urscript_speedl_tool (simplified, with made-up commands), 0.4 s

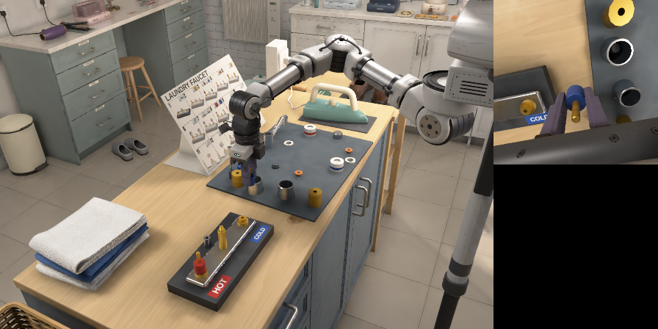R -29 718 1055, 1 100 0, 47 0 88, 26. Base. Camera 838, -3 54 84, 100 5 0

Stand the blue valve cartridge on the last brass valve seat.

speedl(in_tool([-0.065, -0.216, 0.022, -0.01, 0.00, 0.00]), a=5)
rq_move(255)
set_base([0.000, 0.000, 0.000])
